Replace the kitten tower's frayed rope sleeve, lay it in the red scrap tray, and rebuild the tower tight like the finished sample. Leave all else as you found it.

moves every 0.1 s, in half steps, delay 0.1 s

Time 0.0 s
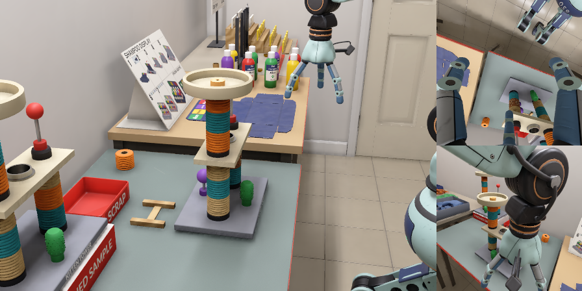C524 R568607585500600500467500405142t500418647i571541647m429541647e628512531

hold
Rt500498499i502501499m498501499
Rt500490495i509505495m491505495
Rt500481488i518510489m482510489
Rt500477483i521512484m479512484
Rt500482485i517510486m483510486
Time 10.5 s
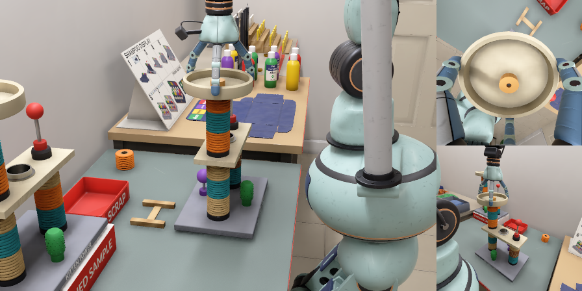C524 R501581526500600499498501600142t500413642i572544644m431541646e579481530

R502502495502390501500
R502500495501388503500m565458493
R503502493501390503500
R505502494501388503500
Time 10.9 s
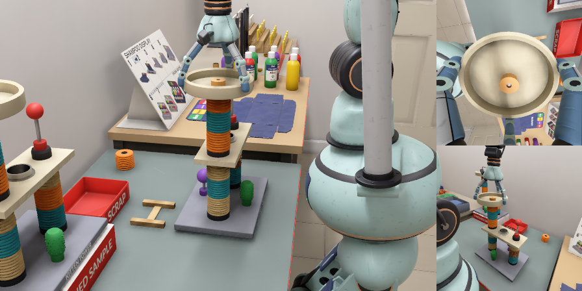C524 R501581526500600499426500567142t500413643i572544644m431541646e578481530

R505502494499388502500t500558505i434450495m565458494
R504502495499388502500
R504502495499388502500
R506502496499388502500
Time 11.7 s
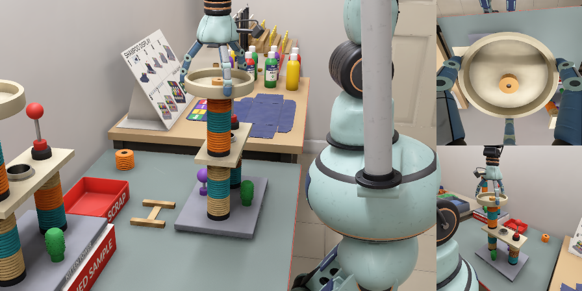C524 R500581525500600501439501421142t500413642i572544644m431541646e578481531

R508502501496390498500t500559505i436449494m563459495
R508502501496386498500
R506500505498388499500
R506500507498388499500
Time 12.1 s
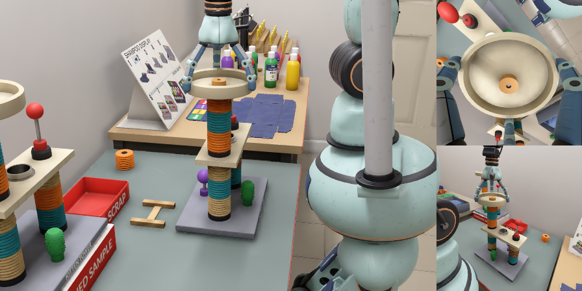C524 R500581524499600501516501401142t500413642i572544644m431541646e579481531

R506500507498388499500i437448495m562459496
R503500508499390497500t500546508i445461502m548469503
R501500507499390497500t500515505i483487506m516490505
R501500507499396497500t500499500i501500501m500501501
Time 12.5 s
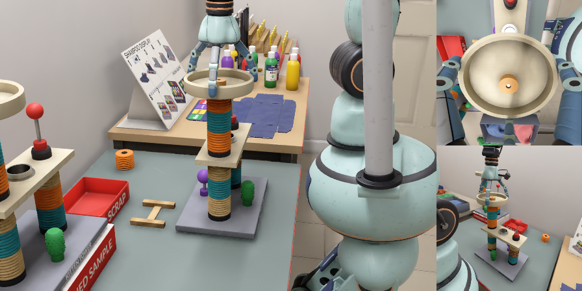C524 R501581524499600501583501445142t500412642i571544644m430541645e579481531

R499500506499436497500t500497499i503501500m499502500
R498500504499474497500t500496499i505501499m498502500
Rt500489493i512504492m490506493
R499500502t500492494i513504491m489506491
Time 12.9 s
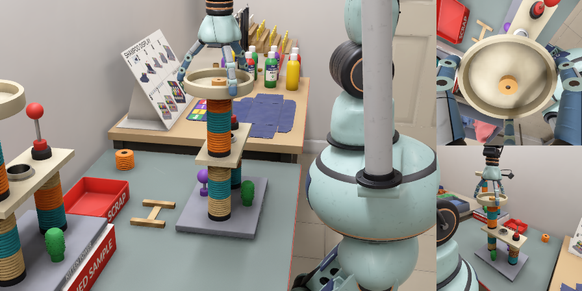C524 R501581525500600500598500481142t500408641i576547643m424544644e579481531

Rt500497497i507502495m490506491
Rt500502501i501500499m497501497
R500500500500516500500t500503502m501499501
R500500500500558500500i498499501
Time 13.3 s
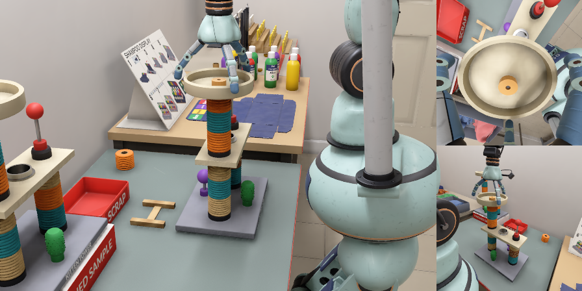C524 R501581525500600500598500479142t500403637i584549637m415549636e579481531

R500500500500594500500i499499501m502499502
R500500500500610500500
R500500500500610500500
R500500500500610500500
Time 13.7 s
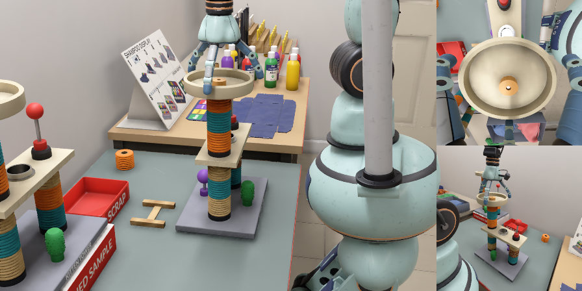C524 R501581525500600500563500422142t500404638i583548638m417548638e579481531

R500500500500610500500
R500500500500608500500
R500500500500610500500
R498500499500612500500
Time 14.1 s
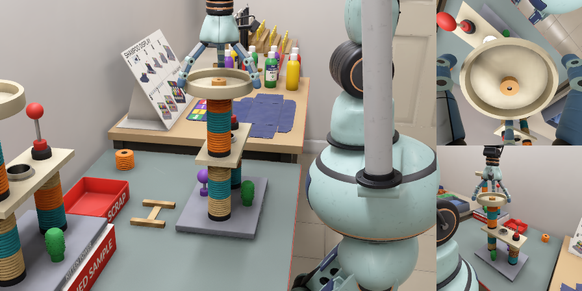C524 R501581525499600500486500401142t500404638i583548638m417548638e579481531

R498500499501610498500
R500500500498610499500
R500500500500610500500
R502500501500612500500
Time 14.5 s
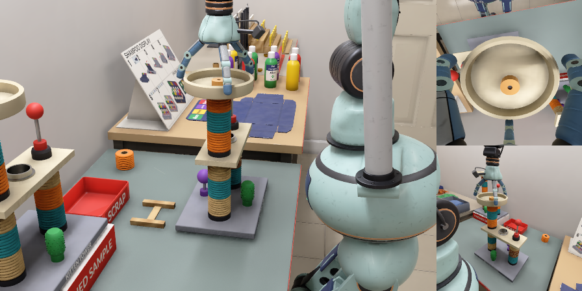C524 R501581525499600500418499443142t500404638i583548638m417548638e579481531

R500500500500608500500
R500500500500610500500
R500500500500610500500
R500500500500608500500
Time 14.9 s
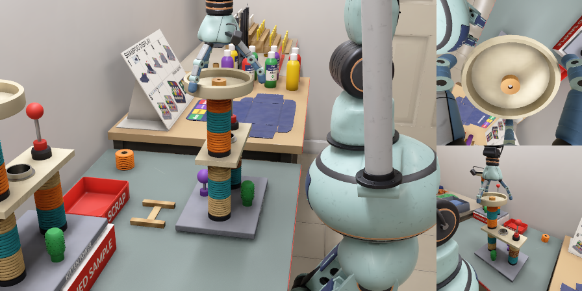C524 R501581525500600500402500521142t500404638i583548638m417548638e579481531

R500500500500610500500
R500500500500610500500
R500500500500612500500
R500500500500610500500
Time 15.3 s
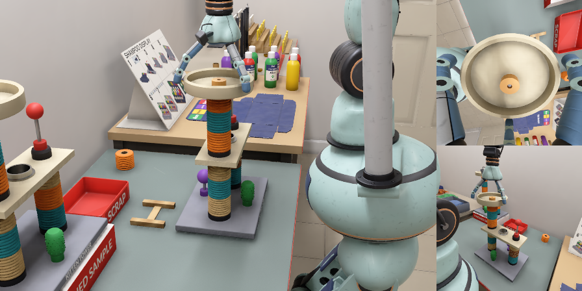C524 R501581525500600500449500586142t500404638i583548638m417548638e579481531

R500502500499610502500
R500502500499610502500
R500500500500608500500
R500498500500610500500
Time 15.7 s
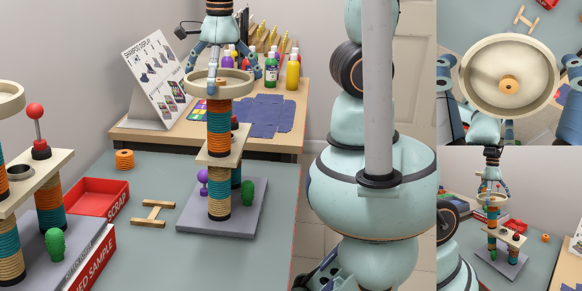C524 R501581525499600500529500596142t500404638i583548638m417548638e579481531

R500500500500608500500
R500500500500608500500
R500500500500594500500
R500500500500552500500
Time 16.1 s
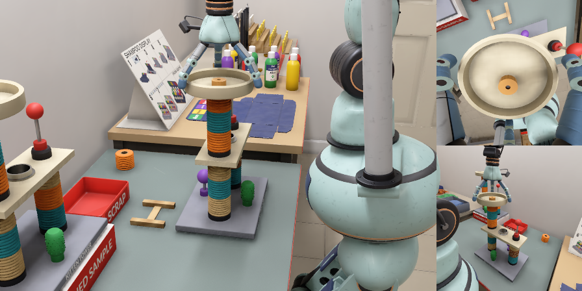C524 R501581525499600500589501546142t500404638i583548638m417548638e579481531

hold
hold
Rt500509506i491495506m509495506
Rt500512508i489494508m511494508
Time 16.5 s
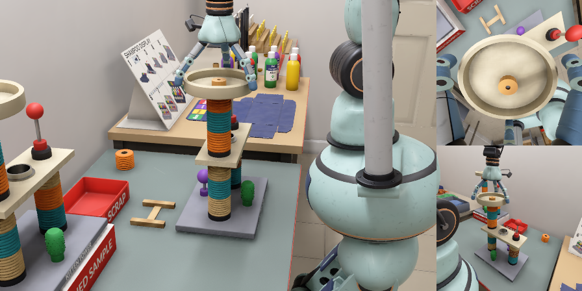C524 R501581525499600500594501533142t500404638i583548638m417548638e579481531

Rt500511507i490494507m511494507
Rt500504502i491494504m510494504
Rt500500499i498499501m503498502
Rt500507502i490494504m511493505
Rt500515505i481490506m519488507
Rt500518506i477487507m524486508
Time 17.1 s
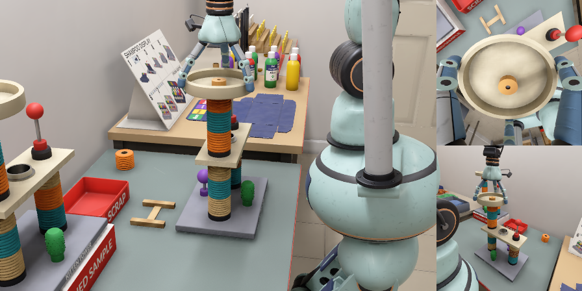C524 R501581525499600500594501533142t500412643i574542644m425543644e579481531

R500500500500482500500
R500500500500440500500
R501500498500406500500m523486507
R501500498500392500500
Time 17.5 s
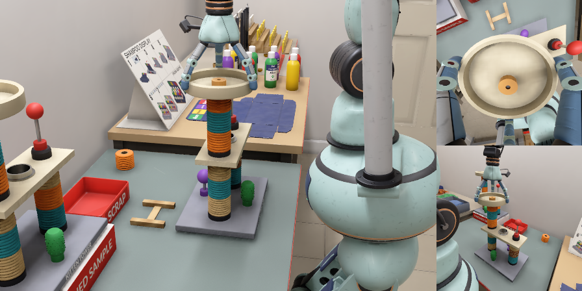C524 R501581525500600500581501559142t500413643i572542645m426543644e579481531

R500500500500390500500
R501500498500390500500i479489507m521486507
R501500498500388500500
R503500499500390500500
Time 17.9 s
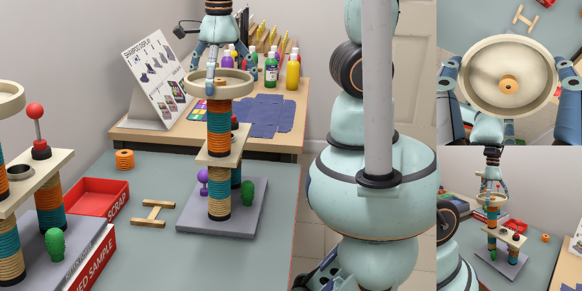C524 R501581525500600500512500599142t500413643i573542645m427543644e579481531

R502500501500390500500
R502500501500390500500m520485507
R503500499500388500500
R503500499500390500500
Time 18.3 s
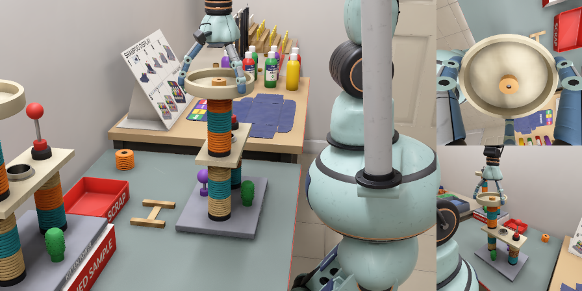C524 R501581525500600500436500577142t500413643i573542644m427543644e579481531

R503500499500390500500
R504500500499392502500t500517506i479487507m520484507
R504500502499390502500
R504500502500392500500
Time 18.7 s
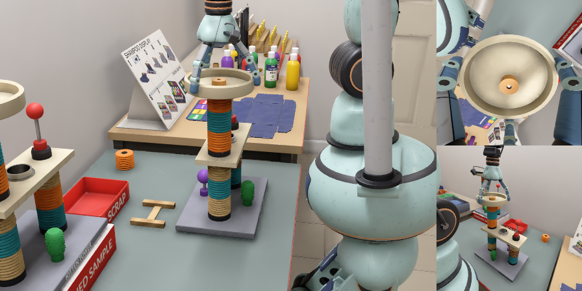C524 R501581525500600500400500504142t500414643i573542644m427543644e579481531

R504500502500390500500
R504500502499388502500
R504500502499390502500
R503500503500392500500m520483507
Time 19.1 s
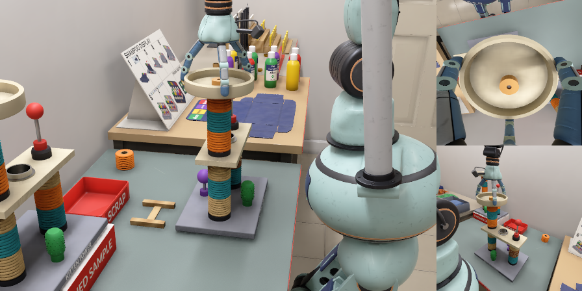C524 R501580525500600500429500429142t500414644i573543645m426543644e579481531

R503500503500390500500
R503500503499392502500
R503500503497390501500
R501500503498392499500
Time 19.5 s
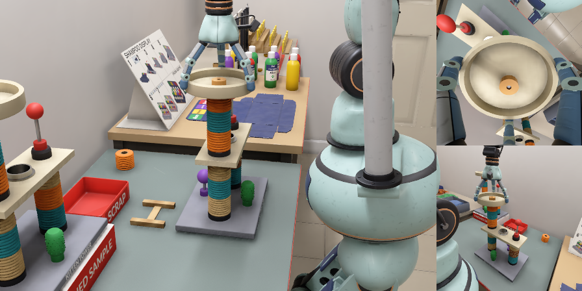C524 R501580525500600500504500400142t500414644i572543645m425543644e579481531

R501500503500392500500i482486506
R501500503499388502500
R501500503497390501500t500510504i490492505m513490506
R499500502498392499500t500502501i498499501m502499501
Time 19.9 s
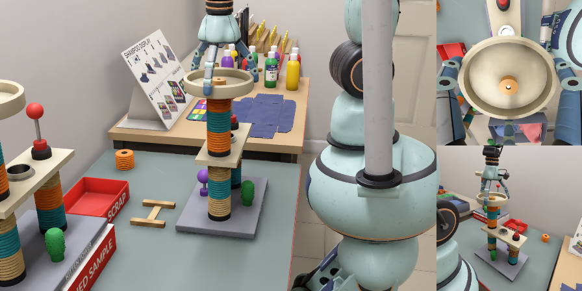C524 R501580525499600500575501434142t500413643i571542645m425542644e579481531

R499500502500406500500t500499499i502501500m499501499
R499500502500450500500t500497498i503502499m497502498
R500500500498486499500t500494495i509505494m494504494
Rt500491494i512506491m490506492
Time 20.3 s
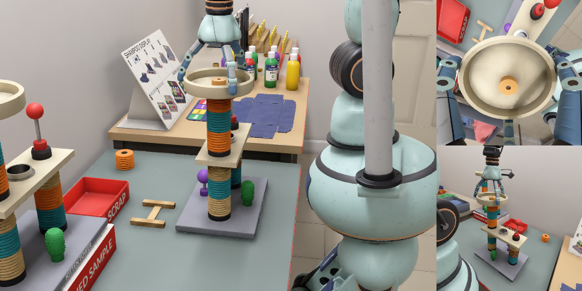C524 R501580525500600500598500482142t500410642i575544644m422544642e579481531

Rt500494496i508504494m493505494
Rt500498499i503501497m499501499
R500500500500518500500t500501501i500499500m502499502
R500500500500560500500
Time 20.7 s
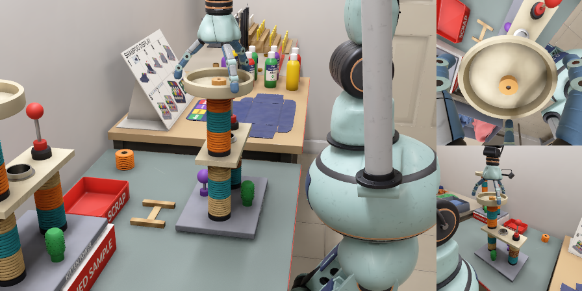C524 R501580525500600500598500480142t500403637i583549638m416548636e579481531

R500500500500594500500
R500500500500608500500
R500500500500610500500
R500500500500610500500
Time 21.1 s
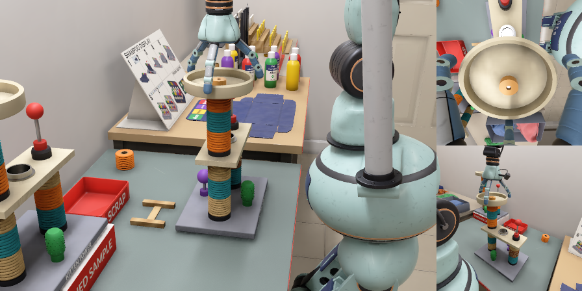C524 R501580525500600500563500422142t500404638i583548638m417547638e579481531

R500500500500608500500
R500500500500612500500
R500500500500610500500
R500500500500610500500
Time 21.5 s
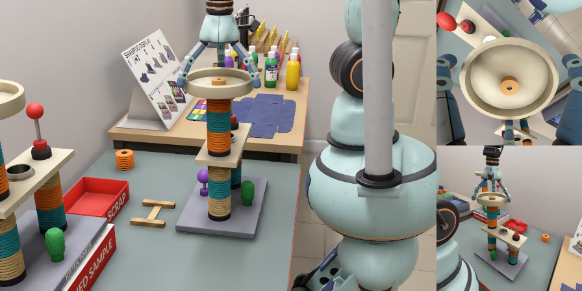C524 R501580525499600500486500401142t500404638i583548638m417547638e579481531

R500500500498610499500
R500500500498610499500
R500500500501610498500
R500500500501608498500
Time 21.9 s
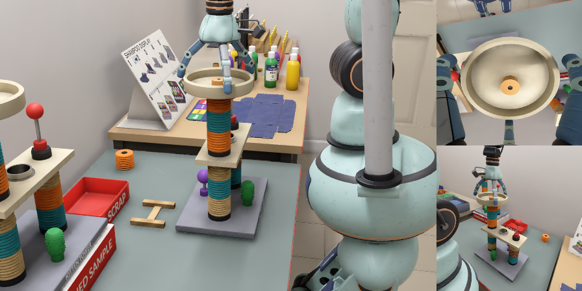C524 R501580525499600500418499442142t500404638i583548638m417547638e579481531

R500500500500612500500
R500500500500610500500
R500500500500610500500
R500500500500610500500
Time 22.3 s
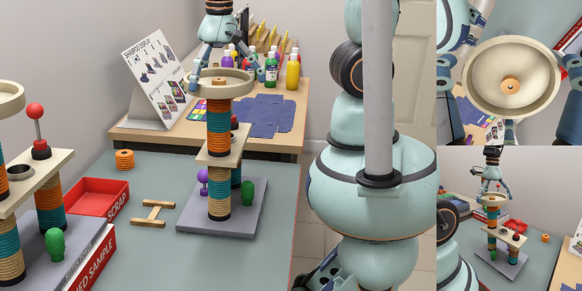C524 R501580525500600500402500521142t500404638i583548638m417547638e579481531

R500500500500608500500
R500500500500610500500
R500500500500612500500
R500500500500612500500
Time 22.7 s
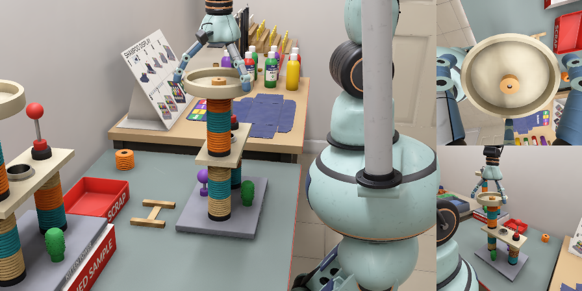C524 R501580525500600500449500586142t500404638i583548638m417547638e579481531

R500500500500610500500
R500500500500610500500
R500500500500610500500
R500500500500610500500
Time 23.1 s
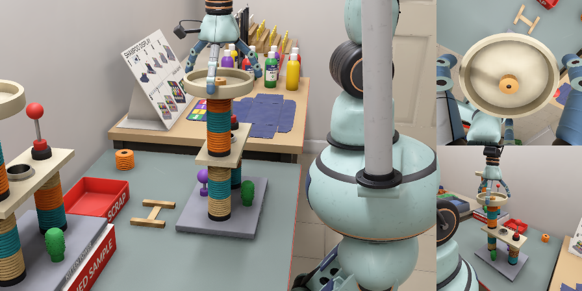C524 R501580525500600500529500596142t500404638i583548638m417547638e579481531

R500500500500608500500
R500500500500610500500
R500500500500594500500
R500500500500552500500
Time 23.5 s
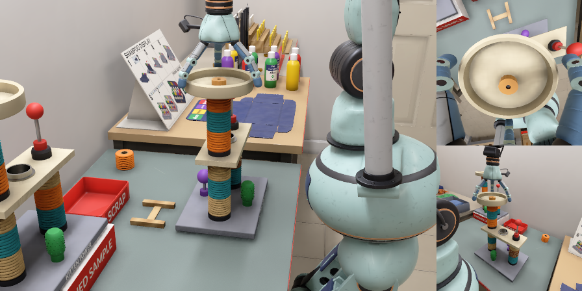C524 R501580525500600499589501546142t500404638i583548638m417547638e579481531

hold
hold
Rt500509506i492495506m508496506
Rt500512508i490494508m510495508
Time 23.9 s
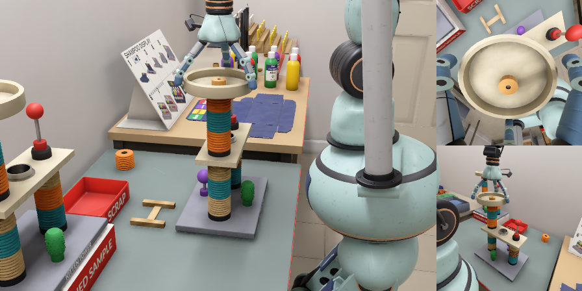C524 R501580525500600499594501533142t500404638i583548638m417547638e579481531

Rt500511507i490494507m510495507
Rt500498499i490494505m511494505
Rt500500499i497499501m504497502
R502502501t500508503i490494505m511493505
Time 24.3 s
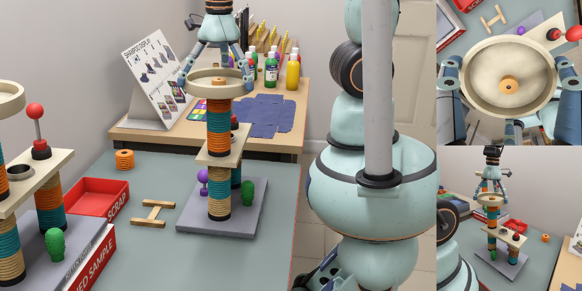C524 R501580525499600499594501533142t500410642i575542644m426543644e579481531

Rt500517506i482490507m519489507
Rt500520507i477487508m525487508
R500502500500484500500i477487507m524487507
R500502500500442500500
R500502500500406500500t500517506i478486507m523486507
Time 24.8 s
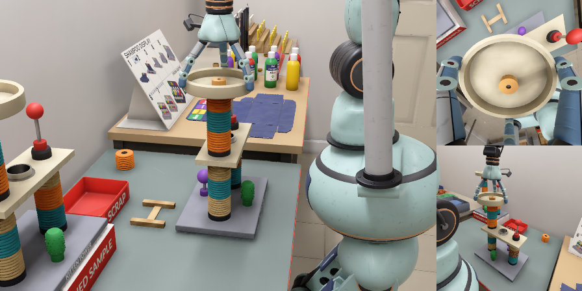C524 R501580525499600499590501543142t500412643i573542645m427542645e579481531

R500502500502392501500
R502502501502388501500
R502502501500388500500
R500502500500390500500t500518506i479486507m521487507
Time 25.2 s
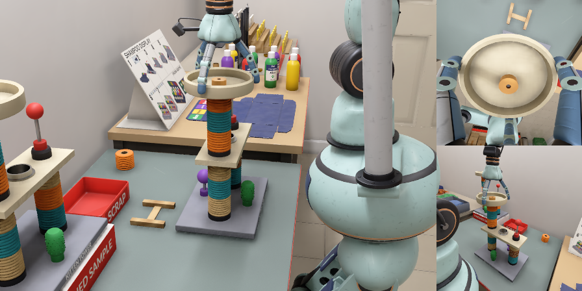C524 R501580525499600500533501594142t500412643i574542645m428542645e579481531

R500502500502388501500
R503502499502388501500
R503502499500388500500
R503502499500390500500
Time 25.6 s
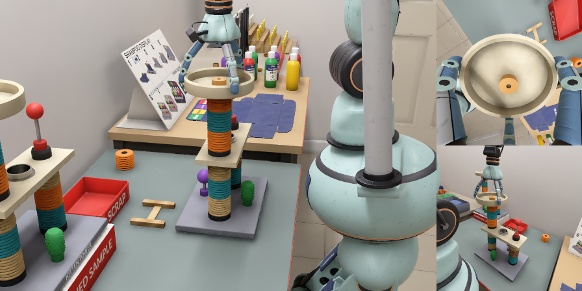C524 R501580525500600500453500588142t500412643i574542645m428542645e579481531

R503502499499390502500
R503502499499390502500t500518506m520485507
R503502499500390500500
R504502500500390500500
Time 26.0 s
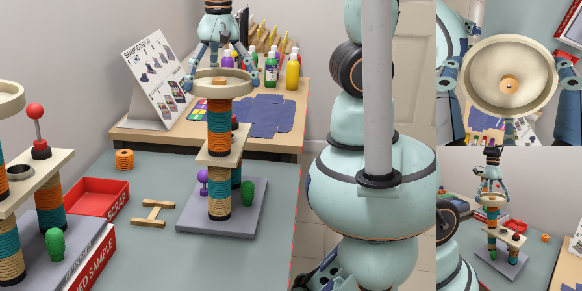C524 R501580525500600500403500526142t500412643i574542645m427542645e579481531

R504502502499388502500
R504502502499388502500t500518506i480484507
R504502502500390500500
R504502502498388499500
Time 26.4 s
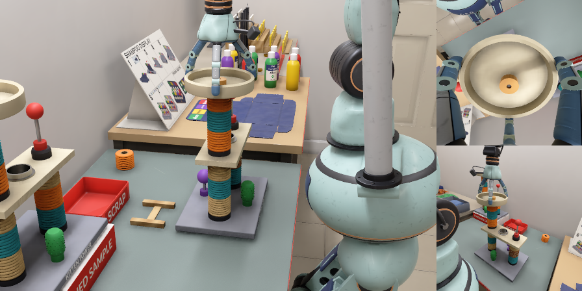C524 R501580525500600501415500447142t500413643i574542645m427542645e579481531

R504502502498388499500
R504502502497388501500
R504502502498390499500
R503502503500388500500
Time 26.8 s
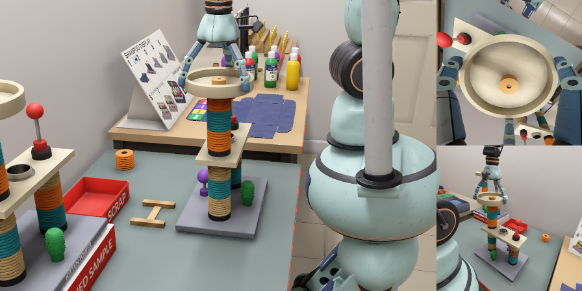C524 R501580525499600500482500402142t500413643i574542645m427542645e579481531

R503502503498390499500
R503502503498390499500
R503502503500390500500t501519506i481483507m520485507
R503502503500388500500t500511504i489490505m512491505
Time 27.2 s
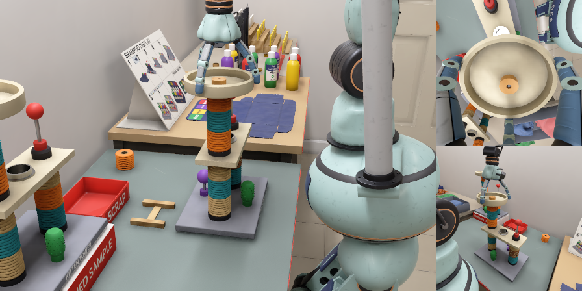C524 R501580525499600500559501419142t500413643i573542645m427542645e579481531

R501502503499388497500t500502501i498498501m502499501
R501502503501404498500t500498499i502501499m499501499
R501502503500446500500t500497498i503502498m497502498
Rt500493495i507504495m494504496
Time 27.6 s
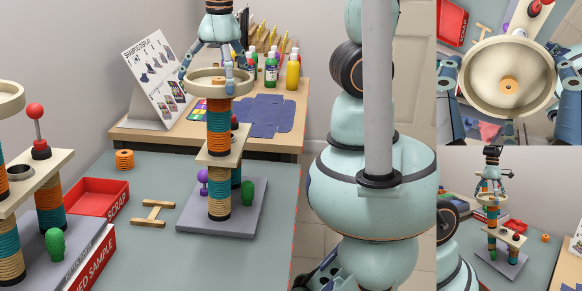C524 R501580525499600500598501479142t500410642i575543644m424543644e579481531

Rt500493494i509505493m493505494
Rt500495497i506503496
Rt500499500m497502497
R498500499500518500500
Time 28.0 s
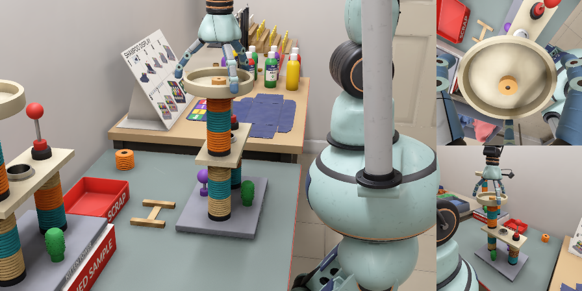C524 R501580525500600500598500481142t500403637i582547638m418547638e579481531

R500500500500560500500
R500500500500594500500
R500500500500608500500t500501500
R500500500500610500500
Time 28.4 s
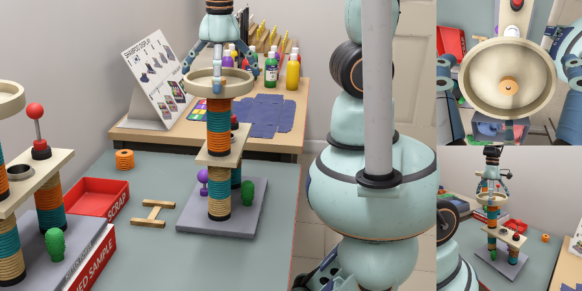C524 R501580525499600500578500437142t500404638i583547639m417548638e579481531

R500500500500612500500
R500500500500608500500
R500500500498610499500
R500500500498610499500
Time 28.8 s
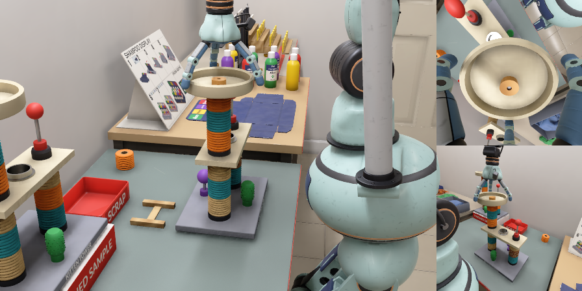C524 R501580525499600500507500400142t500405638i583547639m417548638e580481531

R500500500500610500500
R500500500501610498500
R500500500500612500500
R498500499500610500500
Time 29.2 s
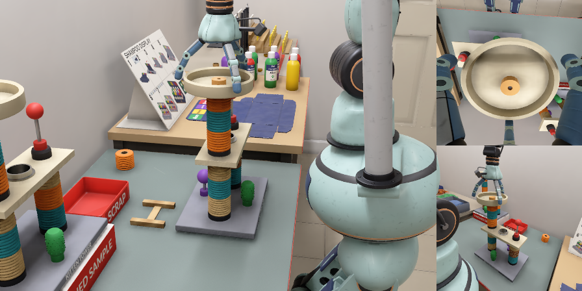C524 R501580525500600500432500427142t500405638i583547639m417548638e579481531

R500500500500612500500
R500500500500610500500
R500500500500612500500
R500500500498610499500
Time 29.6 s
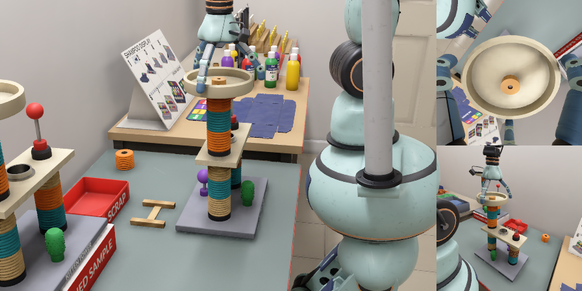C524 R501580525500600500400500502142t500405638i583547639m417548638e579481531

R500500500498608499500
R500500500500610500500
R500500500500608500500
R500500500500608500500
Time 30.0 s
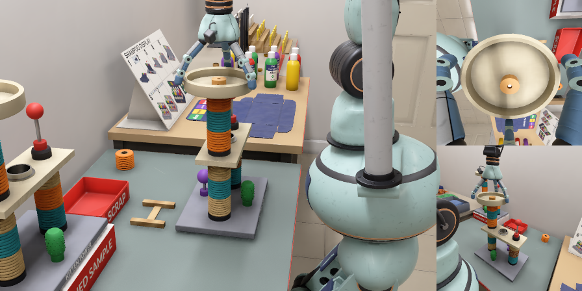C524 R501580525500600500433500574142t500405638i583547639m417548638e579481531

R500500500500610500500
R500500500500610500500
R500500500500610500500
R500500500500610500500
